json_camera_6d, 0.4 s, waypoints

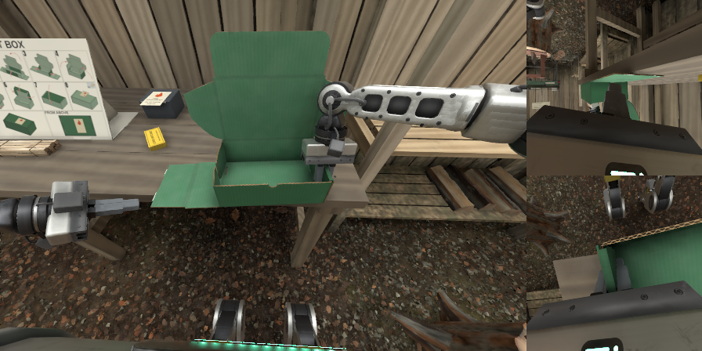R 150 28 454, 1 88 48, -100 3 -2, 9. L -302 68 405, 74 -1 67, -40 -81 43, 0. Base. Head 3 48. Camera 1207, 0 -66 -75
{"right": {"position": [0.150, 0.028, 0.454], "rotation": [0.031, 0.477, -0.878, -0.999, 0.028, -0.020], "gripper": 0.009}, "left": {"position": [-0.302, 0.068, 0.405], "rotation": [-0.538, 0.584, 0.608, -0.398, -0.811, 0.428], "gripper": 0.000}, "base": [0.000, 0.000, 0.000], "head": [0.044, 0.845]}

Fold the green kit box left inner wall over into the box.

{"right": {"position": [0.151, 0.030, 0.455], "rotation": [0.031, 0.460, -0.887, -0.999, 0.030, -0.019], "gripper": 0.000}, "left": {"position": [-0.293, 0.098, 0.453], "rotation": [-0.545, 0.582, 0.604, -0.398, -0.813, 0.424], "gripper": 0.000}, "base": [0.000, 0.000, 0.000], "head": [0.044, 0.845]}
